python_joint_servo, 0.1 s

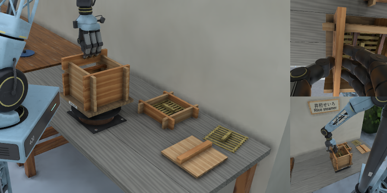R joints -63 23 19 107 -15 55 133, 204 580 301, 7 -7 -100, 72 -69 9, 9, tips 0 -18 176, 30 14 178, 0 14 178, -30 14 178. Torso joints 474. Base. Camera 535 -851 847, -3 89 -46, 100 7 6
arm.servo_j([-1.097, 0.409, 0.333, 1.874, -0.255, 0.952, 2.326])
arm.gripper.move(0.009)
arm.move_thumb(0.000, -0.018, 0.176)
arm.move_index(0.030, 0.014, 0.178)
arm.move_middle(0.000, 0.014, 0.178)
arm.move_ring(-0.030, 0.014, 0.178)
torso.move(0.474)
base.move(0.000, 0.000, 0.000)

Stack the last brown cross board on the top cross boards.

arm.servo_j([-1.100, 0.424, 0.328, 1.882, -0.262, 0.930, 2.331])
arm.gripper.move(0.000)
arm.move_thumb(0.000, -0.004, 0.171)
arm.move_index(0.030, 0.005, 0.175)
arm.move_middle(0.000, 0.008, 0.175)
arm.move_ring(-0.030, 0.006, 0.175)
